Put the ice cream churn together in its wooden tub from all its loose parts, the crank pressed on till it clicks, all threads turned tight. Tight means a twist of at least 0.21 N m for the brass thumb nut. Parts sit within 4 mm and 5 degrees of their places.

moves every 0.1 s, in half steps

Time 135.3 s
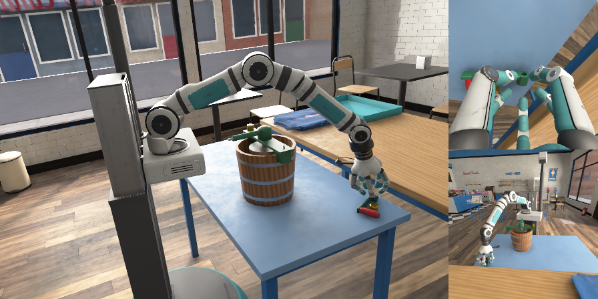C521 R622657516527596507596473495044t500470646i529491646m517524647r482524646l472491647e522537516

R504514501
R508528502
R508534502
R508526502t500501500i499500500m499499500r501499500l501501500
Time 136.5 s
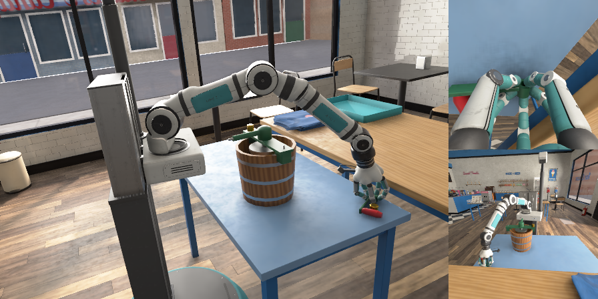C521 R624665516527596507596473495023t500480645i516493643m511514644r488518645l483494644e525544516

Ri486507491m488486489r513480485l518507488
R498498499500500500500l517507489
Rm488487490
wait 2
R498494499
R496488501500502500500i487508492m487488490r512480486
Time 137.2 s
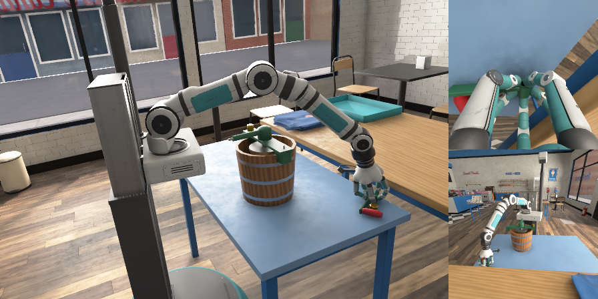C521 R624665516527596506596473495023t500480645i516493643m511513644r488518645l483494644e525544516

R491484502500508500500
R486482504500516500500
R481488507500524500500t500513492i488510492r512479485
R479494508500528500500
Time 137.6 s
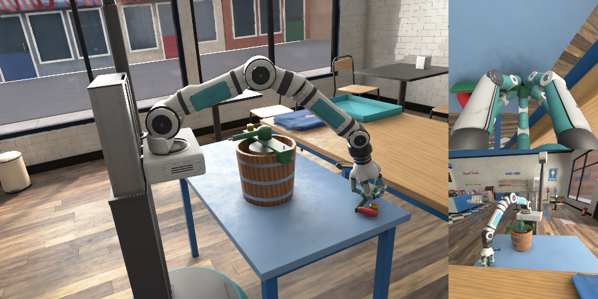C521 R621662517527596503595474484022t500481645i515493643m511513644r488517645l483494644e523540517

R476496510500532500500
R476496510500532500500
R479496508498532499500
R479498508498532501500
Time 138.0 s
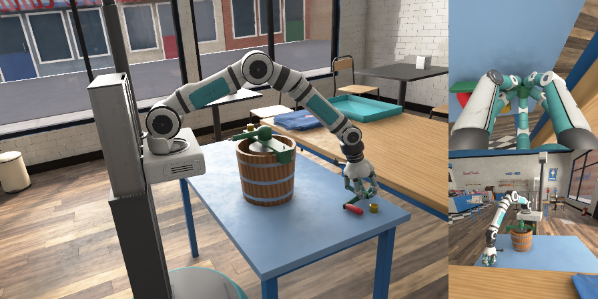C521 R617662519528596497588473462022t500481644i515493643m510513644r487517645l483494644e521536520

R479498508499532502500i490510492r514479484l517508489
R479498508500534500500
R479498508500534500500
R479498508500532500500
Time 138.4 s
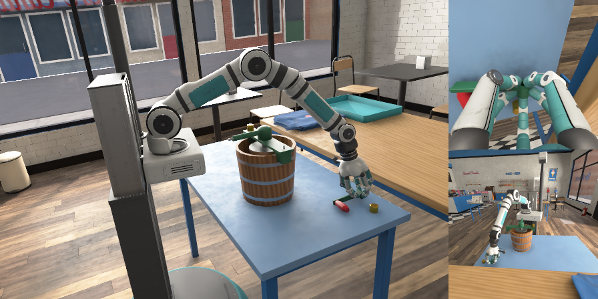C521 R612662521526596490576473441022t500481644i515493643m510514644r487518645l483494644e520533524

R481504507500526500500
R486508506500520500500i490511493r513479484
R491512503499512502500
R496510501
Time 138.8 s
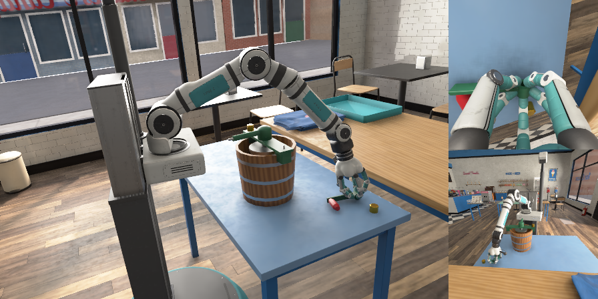C521 R609664522524596486566473430022t500481644i515494643m511514644r488518645l483495644e520534526

R498506499i490511493r514477483
hold
hold
hold
R499496498t500506497i495505497m493494496r507488493l509504496
